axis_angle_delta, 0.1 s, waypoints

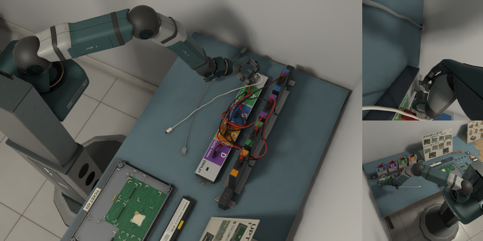R 515 -559 48, -1 -82 -57, 100 -4 3, 7, tips 17 31 106, 18 63 108, 7 44 71. Base. Camera -342 -789 1431, 36 26 -89, 46 -88 -7

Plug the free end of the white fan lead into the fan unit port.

position: 0.1 1.8 2.5; rotation: -0.17 -0.45 -0.88 0.5; gripper: 0.7; thumb: -0.1 0.0 0.0; index: 0.0 0.0 0.0; middle: -0.1 0.0 0.2
base: 0.0 0.0 0.0
